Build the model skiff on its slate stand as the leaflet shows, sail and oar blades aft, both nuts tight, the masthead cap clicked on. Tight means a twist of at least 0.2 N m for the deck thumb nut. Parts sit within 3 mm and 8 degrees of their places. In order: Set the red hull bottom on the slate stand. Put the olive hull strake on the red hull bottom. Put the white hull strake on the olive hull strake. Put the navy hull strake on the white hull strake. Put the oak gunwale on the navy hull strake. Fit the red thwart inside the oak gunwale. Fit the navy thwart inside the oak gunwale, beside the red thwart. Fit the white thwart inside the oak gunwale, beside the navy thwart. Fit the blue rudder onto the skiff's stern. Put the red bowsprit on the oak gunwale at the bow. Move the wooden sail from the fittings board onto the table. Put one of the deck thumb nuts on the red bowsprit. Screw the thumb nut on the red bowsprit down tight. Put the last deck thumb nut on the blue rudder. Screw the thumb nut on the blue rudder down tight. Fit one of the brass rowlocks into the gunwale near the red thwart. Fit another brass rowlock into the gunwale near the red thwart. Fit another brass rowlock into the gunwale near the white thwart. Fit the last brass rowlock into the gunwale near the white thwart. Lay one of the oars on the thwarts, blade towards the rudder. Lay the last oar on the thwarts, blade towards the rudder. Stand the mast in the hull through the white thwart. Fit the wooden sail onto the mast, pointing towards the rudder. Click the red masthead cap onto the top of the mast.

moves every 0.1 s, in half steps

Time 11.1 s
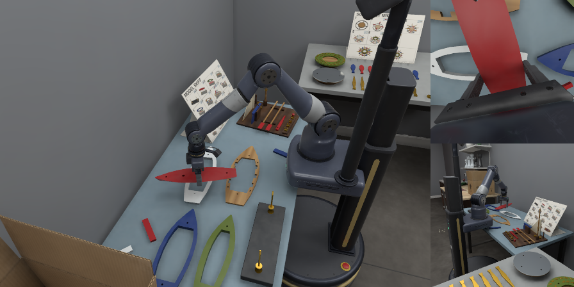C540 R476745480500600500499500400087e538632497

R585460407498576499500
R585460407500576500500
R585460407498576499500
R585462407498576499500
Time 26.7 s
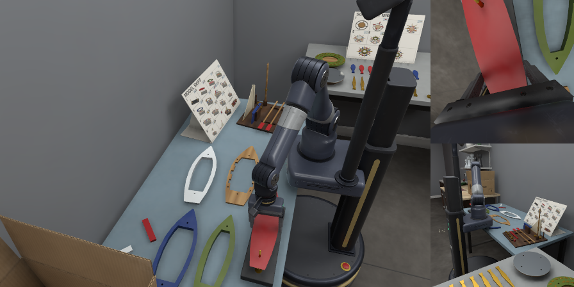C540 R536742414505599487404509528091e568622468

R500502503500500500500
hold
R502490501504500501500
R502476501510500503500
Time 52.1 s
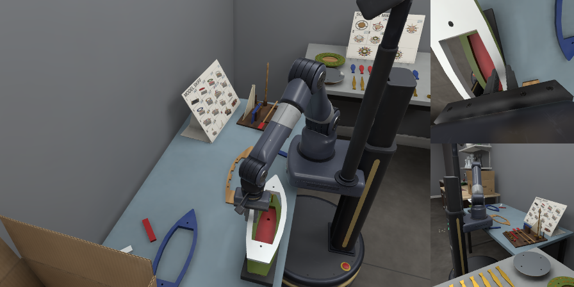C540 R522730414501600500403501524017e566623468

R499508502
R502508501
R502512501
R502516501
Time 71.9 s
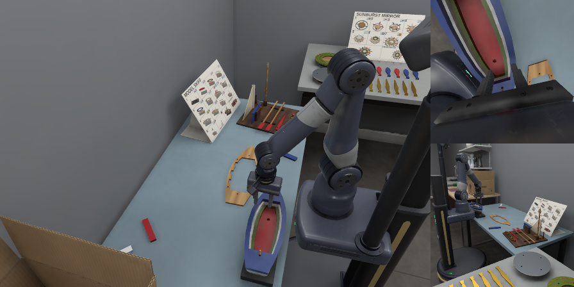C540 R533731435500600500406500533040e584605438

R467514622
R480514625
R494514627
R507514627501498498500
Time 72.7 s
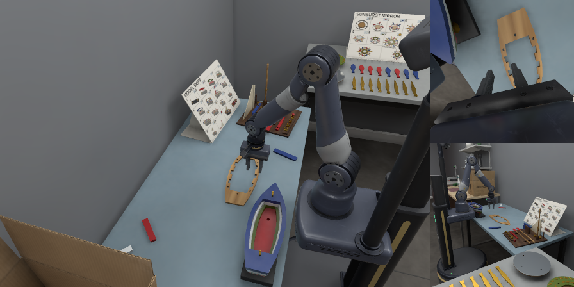C540 R532741485500600499405501533040e569611459

R514580560
R510578535
R506568518
R502546507
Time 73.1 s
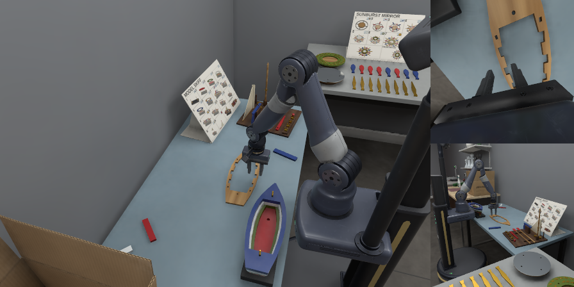C540 R534757494501600499405501532040e559620473

R502524501
R501508498
R501502498
hold
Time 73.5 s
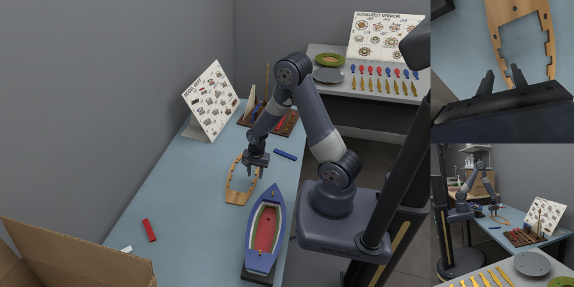C540 R534760494501600500405501532040e557622474

hold
R500518500
R501536498
R501542498
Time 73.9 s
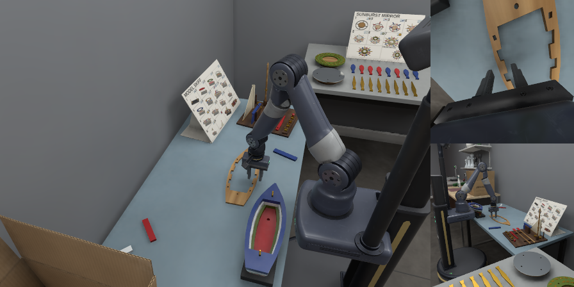C540 R534765494501600500405501532040e554625477

R502536501
R502522501
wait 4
R501498498
hold
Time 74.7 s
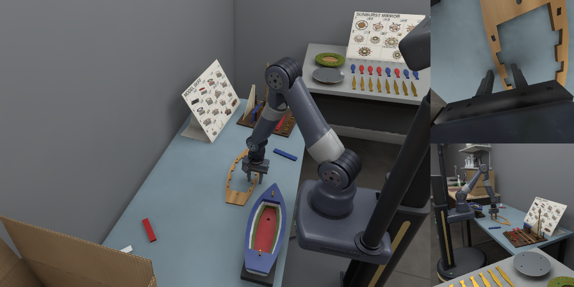C540 R535769494500600500405501532040e551628480

R501500498
R501500498
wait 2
R500500500500500500460
hold
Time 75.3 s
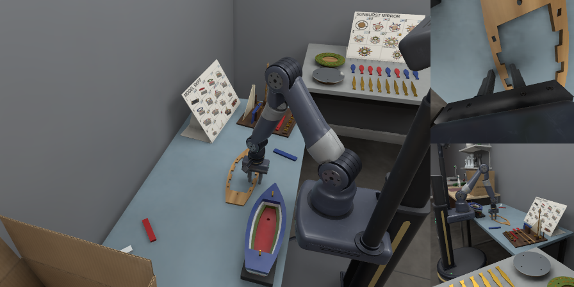C540 R534769494501600500405501532031e551628480

hold
hold
hold
hold
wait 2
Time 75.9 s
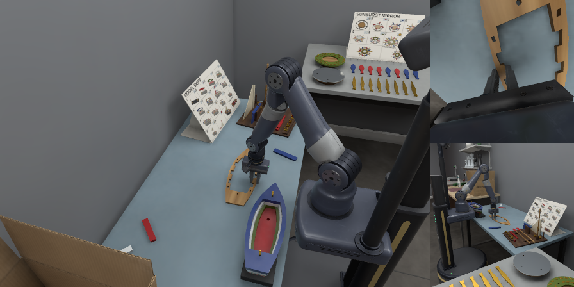C540 R534769494501600500405501532017e551629480

R501478498
R501456498
R502428494
R503408490
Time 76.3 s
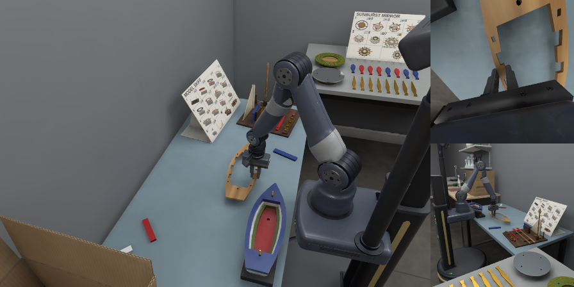C540 R535758493501600500405501532017e557622474

R504398480
R505398467
R508404451
R512410437
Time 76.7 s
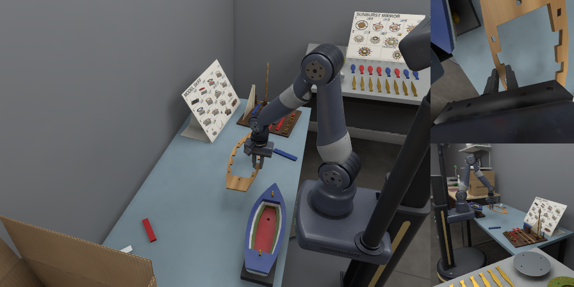C540 R536736485501600500405500532017e573609457

R514422420
R514438407
R515458397
R517472388
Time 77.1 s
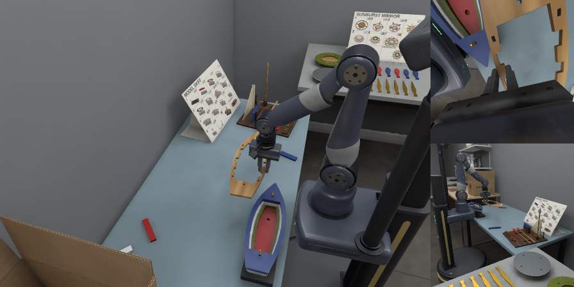C540 R539724464501600501405500533017e591604441

R518486384497502500500
R518496381
R518504381
R517506382
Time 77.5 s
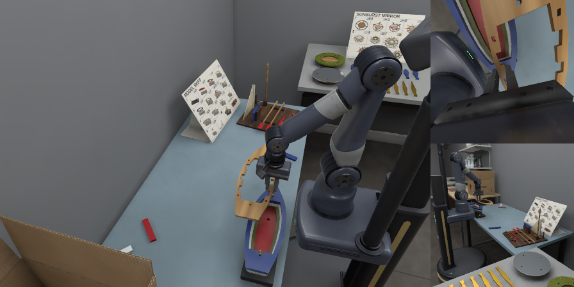C540 R543723438501600501406500533017e602604438

R517506380
R518506381
R517510388
R515514397
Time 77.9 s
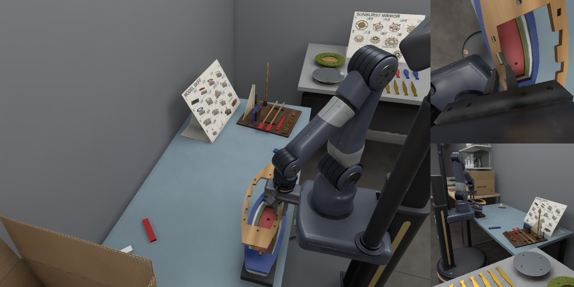C540 R547725414500600501406500533017e600604439

R511522425
R508524451
R502520476
R499512492
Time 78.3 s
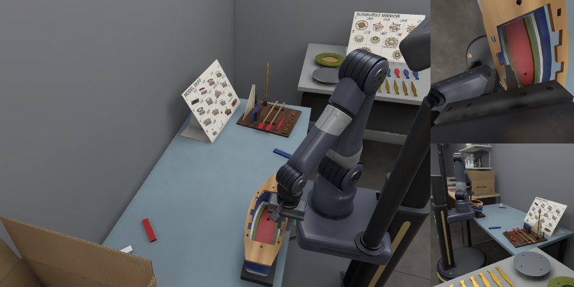C540 R549729404501600500406501533017e592604435

R500506500
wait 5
R499498502
hold
hold
R500500503
hold
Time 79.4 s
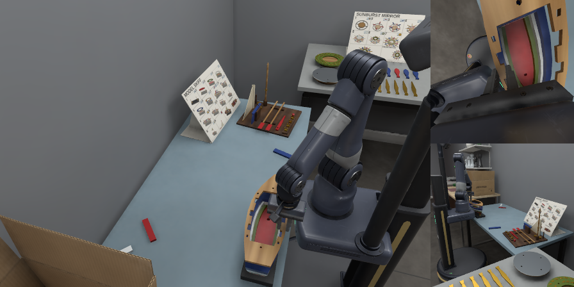C540 R548730405501600500406501533017e591604434

hold
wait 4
R500508500502502501500
R499518502
R499522502
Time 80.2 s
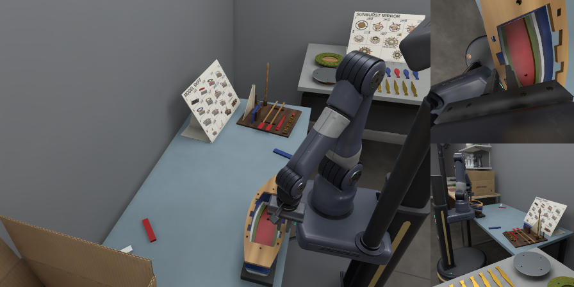C540 R548732404500600501406500534017e589605433

R500518503
R502510501
hold
hold
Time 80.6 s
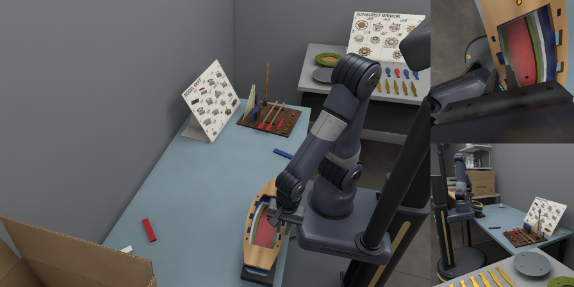C540 R548734404500600501406500534017e587605431

hold
R500512503
R500524503
R500524503
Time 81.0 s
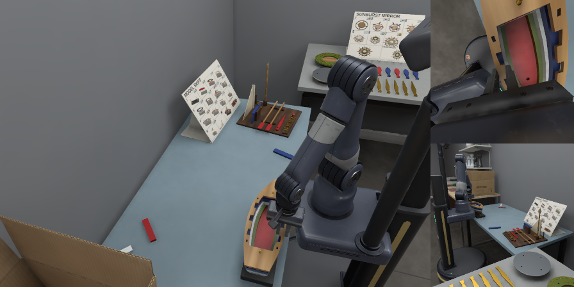C540 R548738405500600501406500534017e584606429

R500516503
R500508503
hold
hold
R500500503500500500525
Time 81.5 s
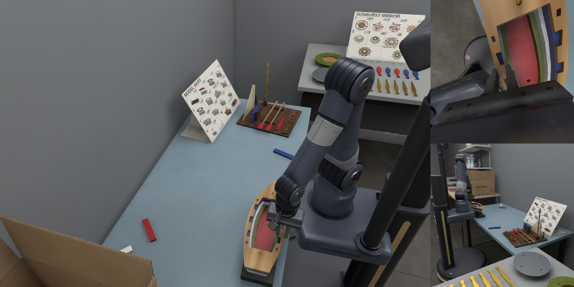C540 R548739405500600501406500534017e581606427

hold
hold
R502500501
hold
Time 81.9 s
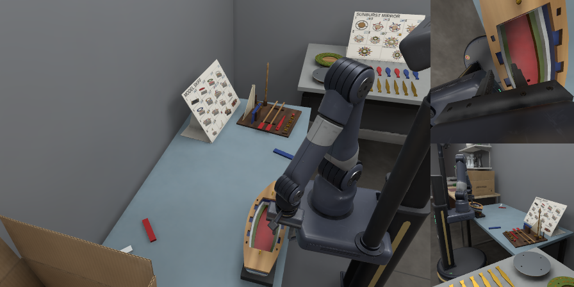C540 R548739405500600501406500534042e581606427

hold
hold
hold
R499480502
R496458502
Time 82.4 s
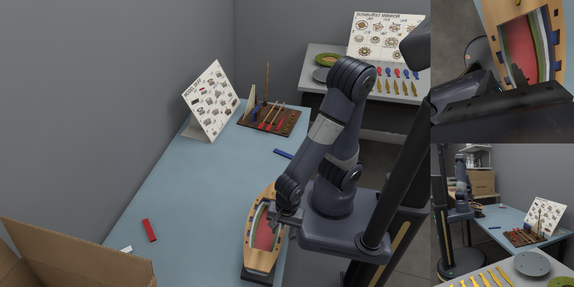C540 R548737405500600501406500534042e583606429

R478436505500496500500
R454430511498490499500
R422454517498484499500
R397488522500480500500
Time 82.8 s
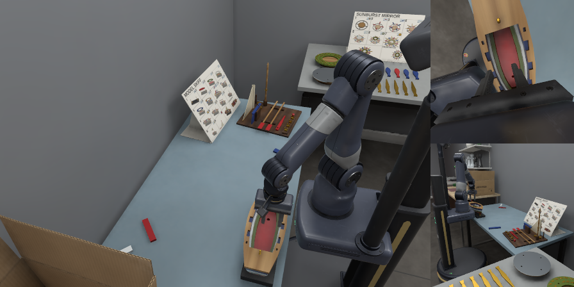C540 R535725407501600500403501526042e589605434

R383516523502478501500
R384530524502478501500
R381534524502478501500
R381534524500476500500
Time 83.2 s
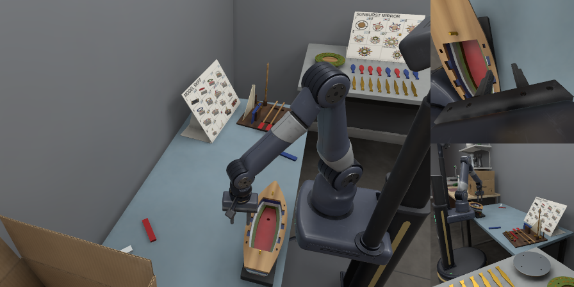C540 R510731412501600500400501509042e568610429

R384534524500476500500
R385534523500478503500
R384534524500478503500
R385532523500478503500
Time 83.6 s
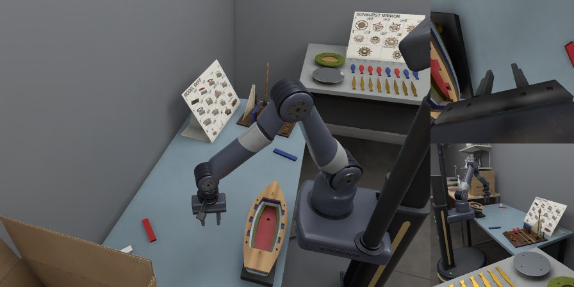C540 R485739417501600500400501492042e547620429

R384532524500478503500
R383534523502476501500
R385534523500476500500
R387534521499478502500
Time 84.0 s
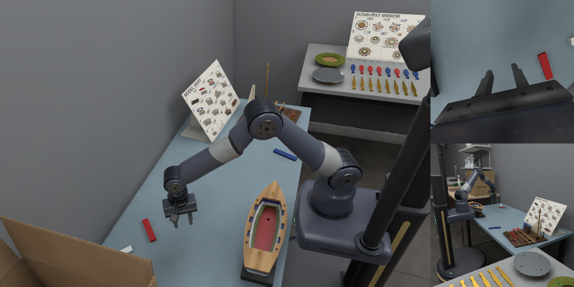C540 R459746422502600500403502475042e529635430

R384532524500478503500
R388532523500478503500
R394534522499480502500
R406536517499482502500
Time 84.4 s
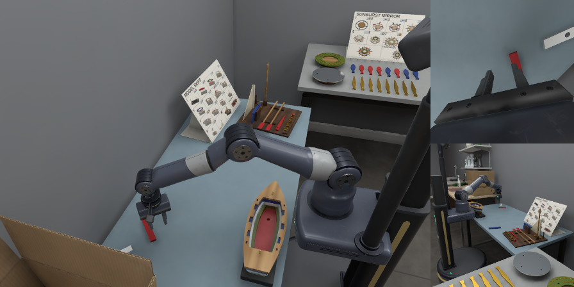C540 R435753427502600500408501460042e514659432

R434536512500486503500
R458534509500492503500
R479524503
R493514502500498500500
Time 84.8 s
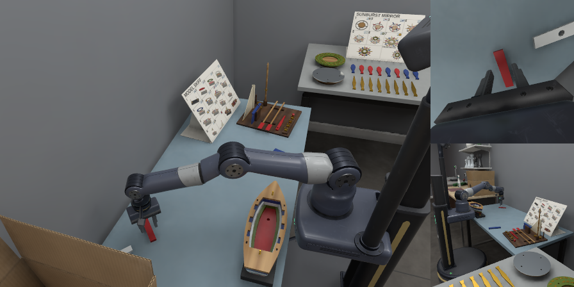C540 R427760428501600500411501455042e508677433

R500504500
hold
hold
hold
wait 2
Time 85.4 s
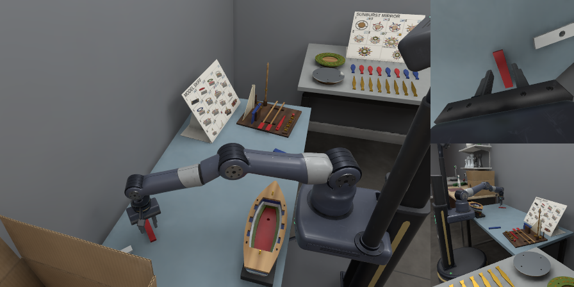C540 R427760428501600500411501455042e508679433

R504496501
hold
hold
hold
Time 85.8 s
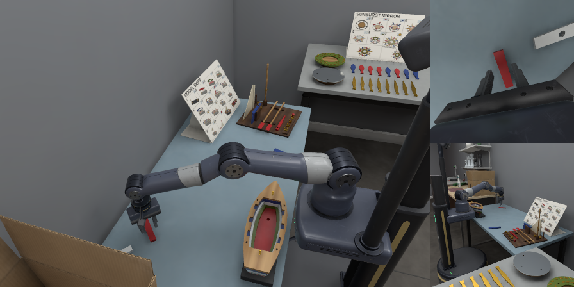C540 R427760428501600500411501455042e508678433

R503518500
R503534500
R502540501
R502534501500500503500
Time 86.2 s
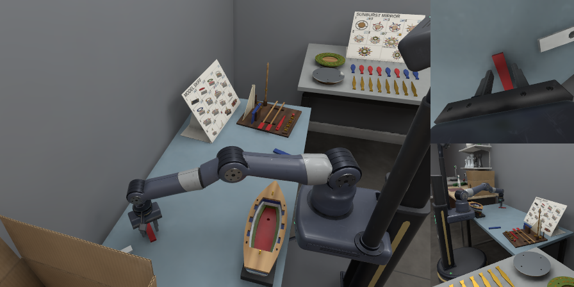C540 R427767428501600500411501455042e507682433

R502522501
hold
R502498501500500500500
hold
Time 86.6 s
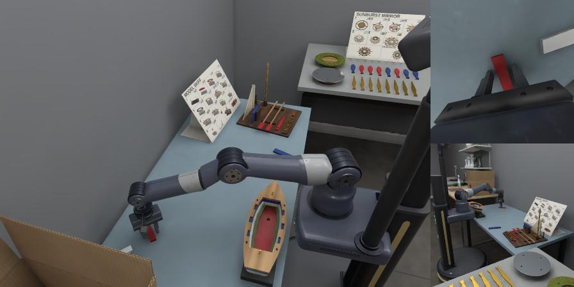C540 R427769428500600500411500455042e507683433

hold
R503498500500500500460
R503498500500500500460
R502498501500500500462
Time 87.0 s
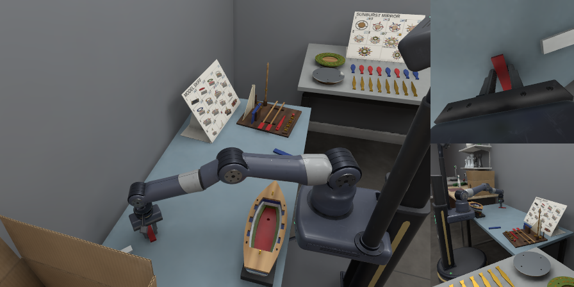C540 R427769428500600500411500455025e507683433

hold
hold
hold
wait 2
R511480499500498500500
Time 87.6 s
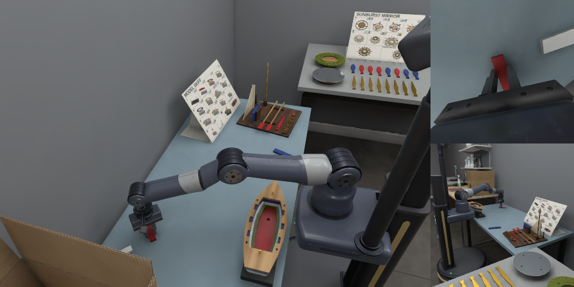C540 R427769428501600500411501454023e507683433

R521462497500496500500
R544448488499490502500
R572448483500486500500
R595446479500482500500
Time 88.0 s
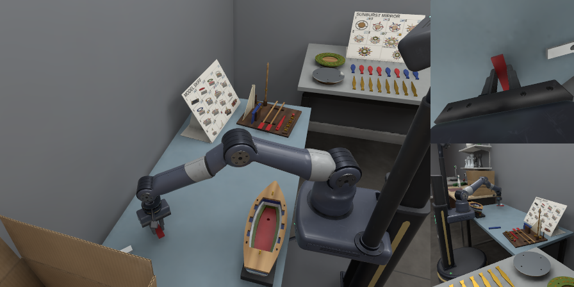C540 R439758425500600500415500447023e512663432

R609452475500478500500
R616454473500476497500
R616452473500476497500
R616454473500476497500
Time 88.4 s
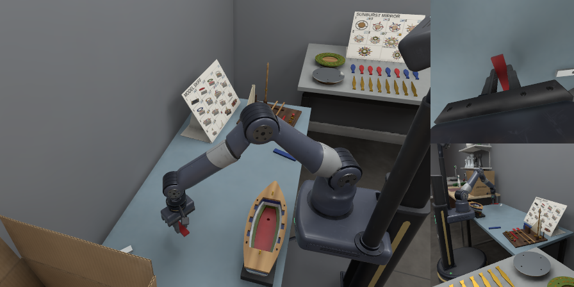C540 R463748419500600500426500433023e527639429

R619452473501476498500
R617452471501476498500
R616452473500476497500
R616454473500476497500
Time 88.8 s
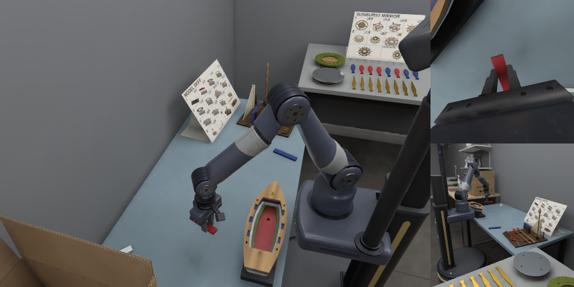C540 R488738413500600500439500421023e545622427

R616454473498476499500
R614454472498476499500
R613454473500476497500
R616454473501476498500
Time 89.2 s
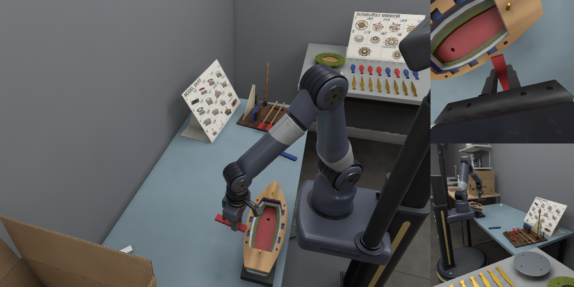C540 R513728407500600500455500411023e566610427

R613460473501478498500
R607482474500478497500
R596512477500480497500
R567536484498486499500
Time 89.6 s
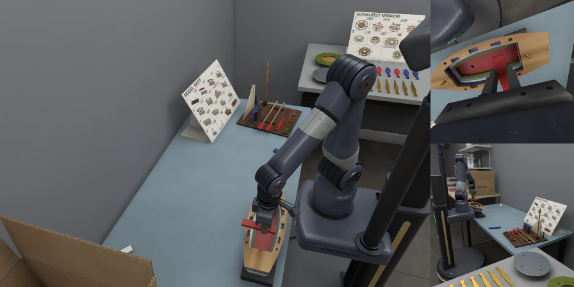C540 R535727402500600501469500405023e583606430

R535548490498492499500
R511540496
R503524500
hold
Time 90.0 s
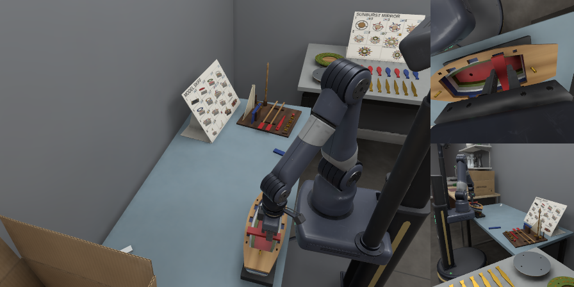C540 R537734401500600500471500404023e579607427

R502502501
hold
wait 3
R499500502
hold
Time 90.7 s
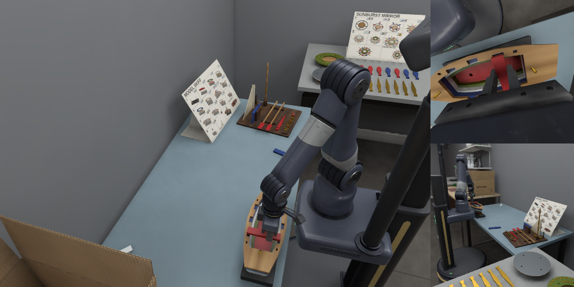C540 R537735401500600500471500404023e579607427

R499500502
hold
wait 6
R502504501
R502508501
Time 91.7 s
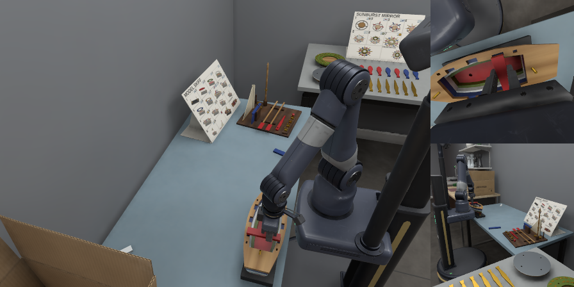C540 R537735401500600500471500404023e578607427

R502510501
R502510501
R502510501
R502510501
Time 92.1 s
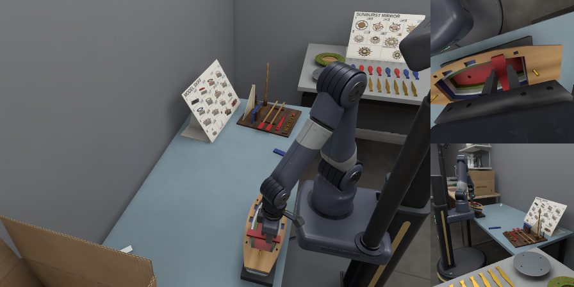C540 R537738401500600500471500404023e576608425

hold
hold
hold
R500504500
R500506500
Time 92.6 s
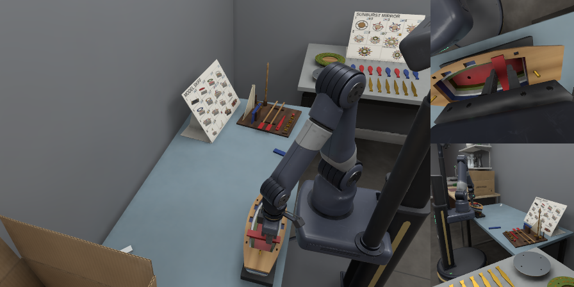C540 R537739401500600500471500404023e575608424

R499504502
hold
hold
R502502501500500500519
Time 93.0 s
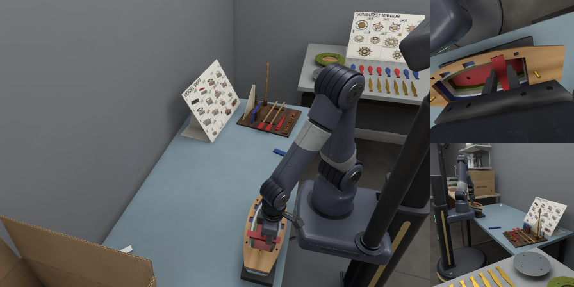C540 R537739401500600500471500404023e575608424

hold
hold
hold
hold
hold
